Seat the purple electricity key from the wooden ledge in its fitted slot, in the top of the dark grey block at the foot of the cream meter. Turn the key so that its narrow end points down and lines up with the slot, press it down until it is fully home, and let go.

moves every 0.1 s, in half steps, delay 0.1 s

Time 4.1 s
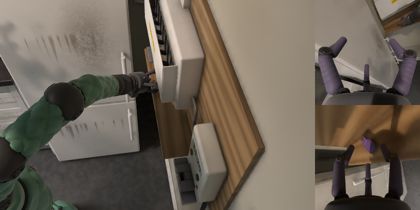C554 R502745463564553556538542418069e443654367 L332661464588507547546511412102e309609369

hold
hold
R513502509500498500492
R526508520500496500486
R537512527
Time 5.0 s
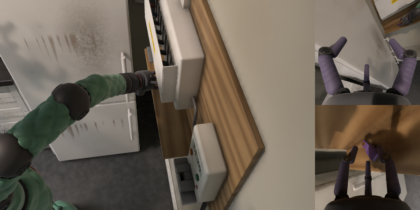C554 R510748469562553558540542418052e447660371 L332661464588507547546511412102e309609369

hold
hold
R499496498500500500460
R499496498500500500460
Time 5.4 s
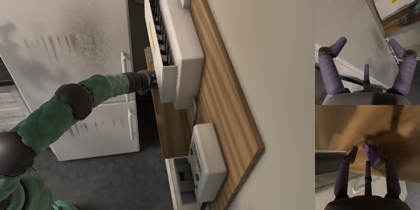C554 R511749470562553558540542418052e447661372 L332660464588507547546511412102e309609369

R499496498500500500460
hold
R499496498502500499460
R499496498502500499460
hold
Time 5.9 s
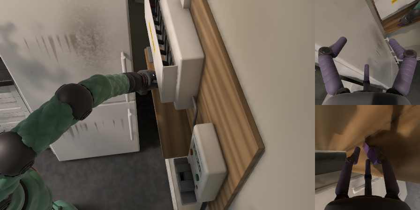C554 R511749470562553558540542418040e447661372 L332661464588507547546511412102e309609369

hold
hold
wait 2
R490484488498500499500
R482472472490498494500
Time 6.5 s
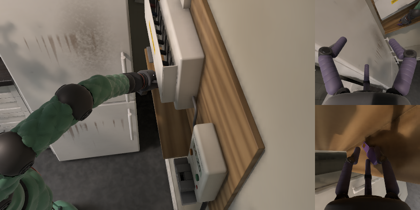C554 R511749470562553558540542419040e447661372 L332661464588507547546511412102e309609369

R469468434474496482500
R463474394457492472500
R454478357441488466500
R450476335432484463500
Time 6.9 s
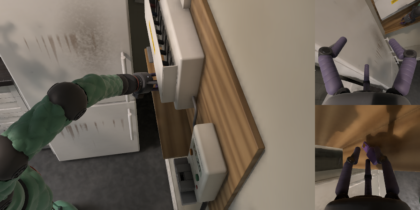C554 R505744456567555550548521414040e444651364 L332661464588507547546511412102e309609369

R450470325424482467500
R451466321421480470500
R452458320421478476500
R456452319420474481500
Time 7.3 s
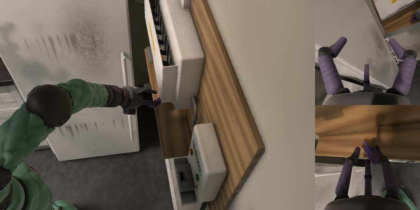C554 R498739428572560535557476421040e439637350 L332660464588507547546511412102e309609369

R463444319420472487500
R469438322419468491500
R476432324418462496500
R484426330419458501500
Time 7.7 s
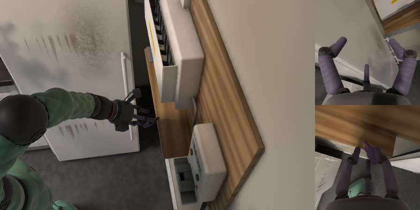C554 R493731403573565521565446446040e434627336 L332660464588507547546511412102e309609369

R494426344426456504500
R503428360434456508500
R511432375440454508500
R517434389446454509500
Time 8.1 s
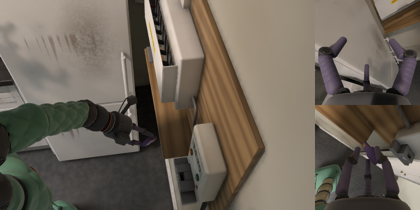C554 R493719379568573511574433488040e424617316 L332660464588507547546511412102e309609369

R522436400451452509500
R527440410453452509500
R532444419457450510500
R536446428461450509500
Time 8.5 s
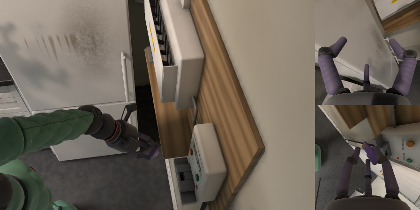C554 R496710363561579507575439526040e414612304 L332660464588507547546511412102e309609369

R539450431463448508500
R541454439466446505500
R543458445468442503500
R544460450469440502500
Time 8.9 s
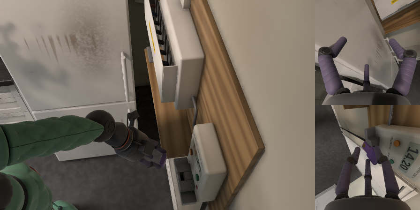C554 R503703352556583508565451558040e408611301 L332660464588507547546511412102e309609369

R547468454469438500500
R551478459471436500500
R548494470477446498500
R541512483485466498500
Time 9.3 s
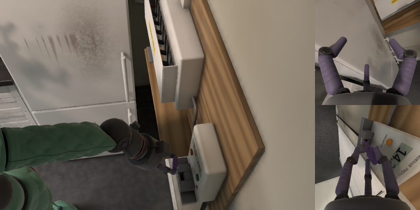C554 R512698345551585513538464586040e409610303 L332660464588507547546511412102e309609369

R525518493
R512514497
hold
hold
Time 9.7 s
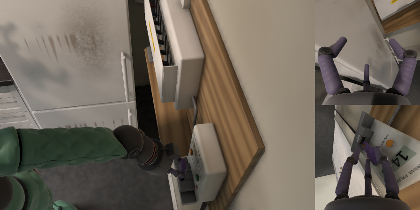C554 R516701344551585514531467589040e413610304 L332660464588507547546511412102e309609369

hold
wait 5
R496496501
hold
hold
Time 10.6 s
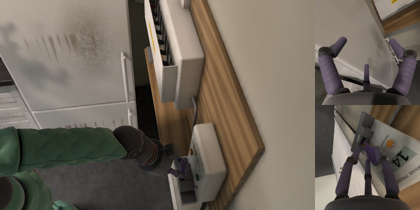C554 R516701344551585514531467589040e413610304 L332660464588507547546511412102e309609369

hold
hold
R498500499500498500500
R500504500
R502508501
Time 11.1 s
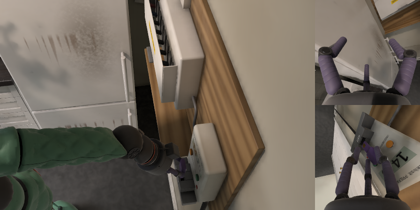C554 R516701344551585514531467589040e413610304 L332660464588507547546511412102e309609369

R502510501
R502510501
R500512500
R500512500501498498500
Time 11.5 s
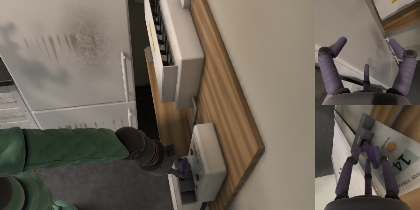C554 R516704345550585514531467589040e415611305 L332660464588507547546511412102e309609369

R498512499
R498512499
R498512499500500500500
R498512499
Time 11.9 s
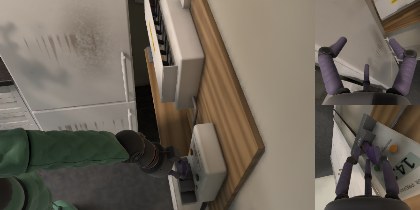C554 R517706345551585515529467590040e416611305 L332660464588507547546511412102e309609369

R498512499
R498512499
R498512499
R498512499
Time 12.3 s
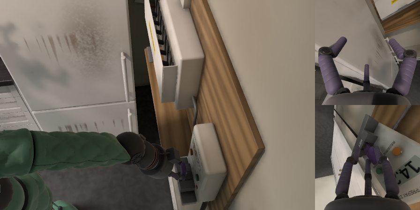C554 R517709345551585515530467590040e417611306 L332660464588507547546511412102e309609369

R498512499
R498512499
R498510499
R496510499
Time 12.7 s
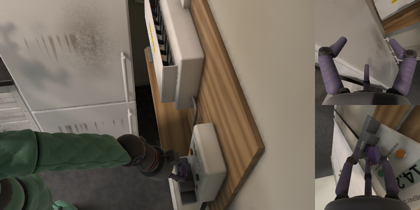C554 R517711345551585515530467590040e418612306 L332660464588507547546511412102e309609369

R496510499
hold
hold
hold
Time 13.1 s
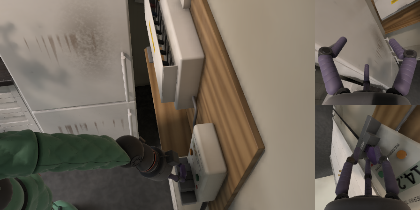C554 R517712345552584515529466590040e419612306 L331660464588507547546511412102e309609369

R496502499
R495498497501500504524
hold
hold
R496496499
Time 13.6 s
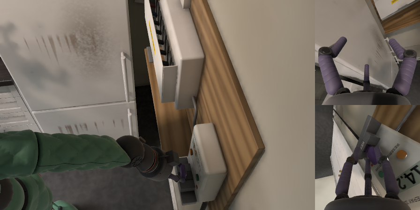C554 R516712344551585515530466589046e418612306 L332660464588507547546511412102e309609369

hold
hold
R496494499
R482486495
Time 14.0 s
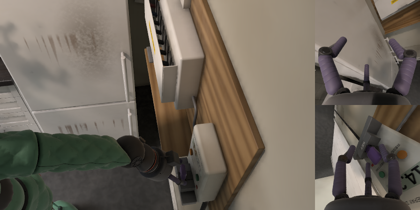C554 R516712344551585515530466589064e418612306 L332660464588507547546511412102e309609369

R464474491499500498510
R443458489
R428444487500500500530
R417434486
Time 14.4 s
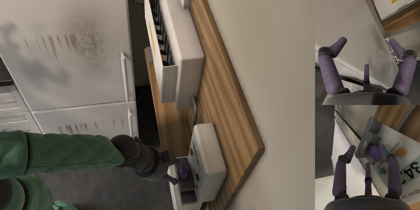C554 R511708343551585515530466589064e409610303 L332660464588507547546511412102e309609369

R417430486500500500538
R430440486
R445456490
R467474494
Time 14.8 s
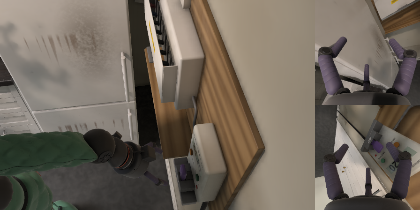C554 R500698341552584515529466589101e397609299 L332660464588507547546511412102e309609369

R484486496
hold
R498496499
hold
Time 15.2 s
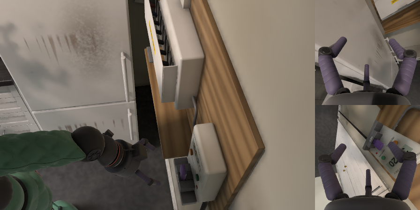C554 R496695341551585515530466589102e392610297 L332660464588507547546511412102e309609369

hold
hold
hold
hold
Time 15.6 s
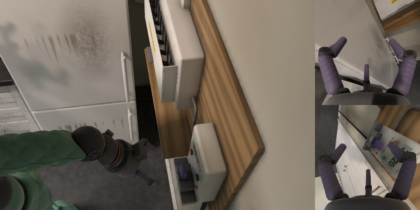C554 R496695341551585515530467589102e392610297 L332660464588507547546511412102e309609369

hold
hold
hold
